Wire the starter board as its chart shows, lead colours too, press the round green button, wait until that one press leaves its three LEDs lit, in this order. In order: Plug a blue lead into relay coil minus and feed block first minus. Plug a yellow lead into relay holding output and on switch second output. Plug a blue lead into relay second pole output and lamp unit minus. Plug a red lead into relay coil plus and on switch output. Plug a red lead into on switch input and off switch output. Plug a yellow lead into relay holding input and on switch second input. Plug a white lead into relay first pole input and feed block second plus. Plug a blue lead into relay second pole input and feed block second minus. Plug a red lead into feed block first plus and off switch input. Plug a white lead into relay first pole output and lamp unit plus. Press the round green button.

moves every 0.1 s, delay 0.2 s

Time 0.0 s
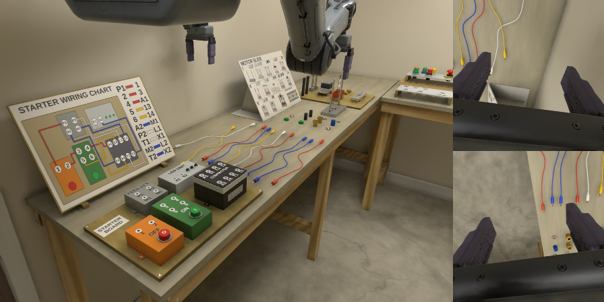C526 R586559514500600500419500559094e549527435 L476557565500600500419500559094e488448502

hold
B500497503
B500488510
B501477520
B502465529
B503456538
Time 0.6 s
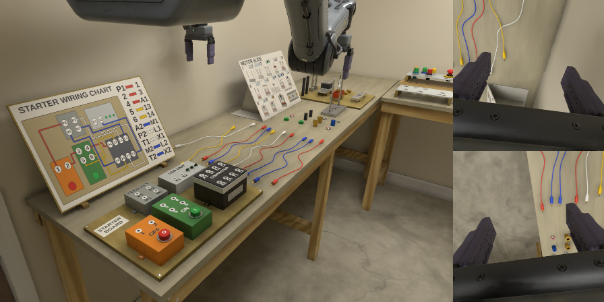C526 R587559514500600500418500557094e550527435 L475557564500600500418500557094e488448501

B504448545
B505442550
B505438553
B505436554
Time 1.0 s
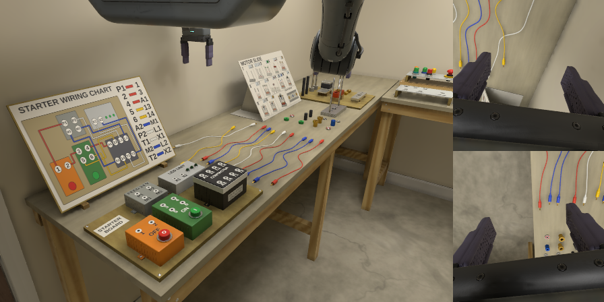C526 R590559518500600500412500547094e562527434 L473557553500600500412500547094e493448493

B505436555
B505439553
B504444548
B504451542
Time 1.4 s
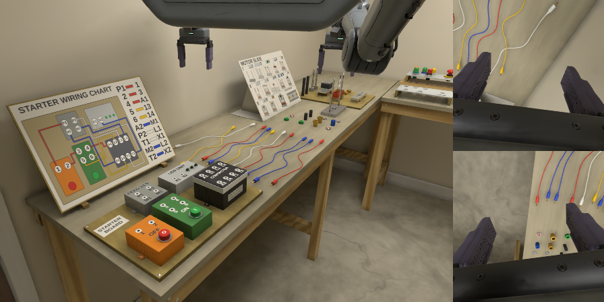C526 R595559523500600500404500529094e585527436 L474557536500600500404500529094e505448480

B503459535
B502469527
B501480518
B500491508
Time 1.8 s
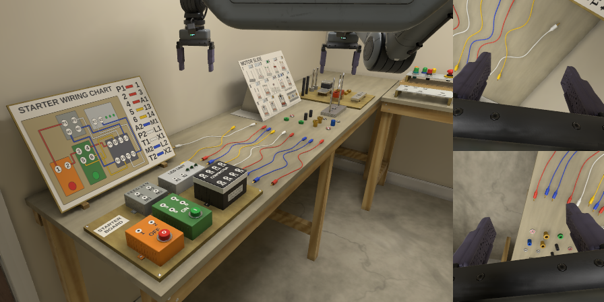C526 R597559527500600500402500518094e597527440 L475557526500600500402500519094e513448474

B500497505
B499498510
B497494519
B496490529
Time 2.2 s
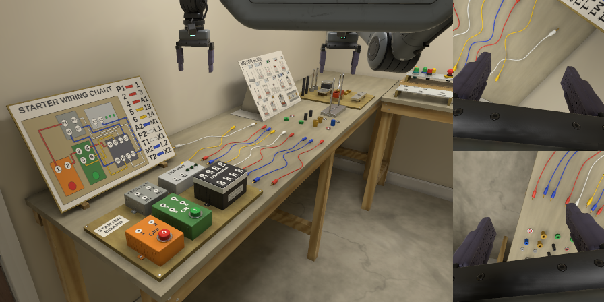C526 R595559528500600500401500516094e598527441 L474557523500600500401500516094e513448473

B495487537
B495485545
B494482552
B493480559
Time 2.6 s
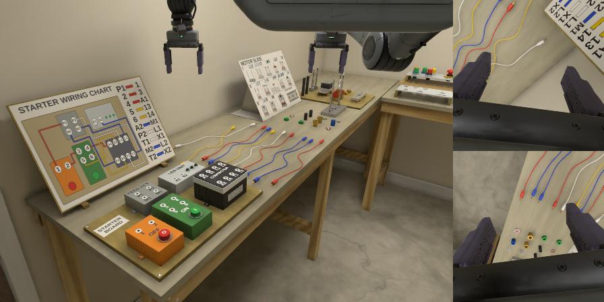C526 R583559530500600500400500505094e596527444 L463557512500600500400500505094e507448466

B493478564
B493476569
B492475573
B491474576
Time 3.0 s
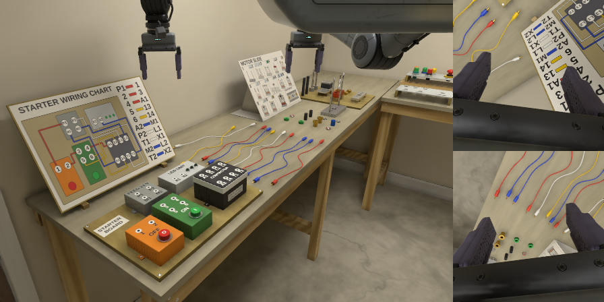C526 R562559532500600500401500485094e591527449 L447557491500600500401500485094e500448454

B491473579
B492473580
B492473580
B492473579
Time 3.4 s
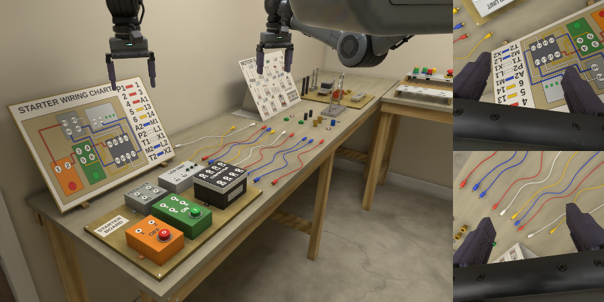C526 R539559528500600500406500465094e585527453 L435557464500600500406500465094e495448441

B492474577
B492475574
B492476571
B492478566
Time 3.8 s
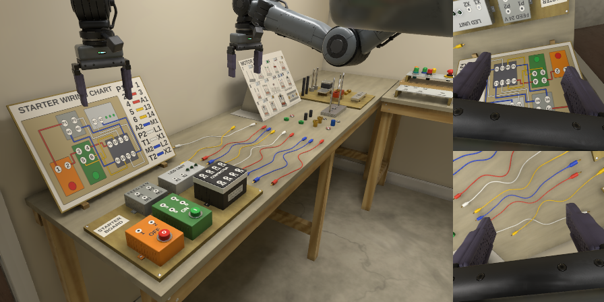C526 R514559518500600500418500443094e577527457 L429557431500600500418500443094e492448423

B493480560
B494482554
B495484547
B495486539
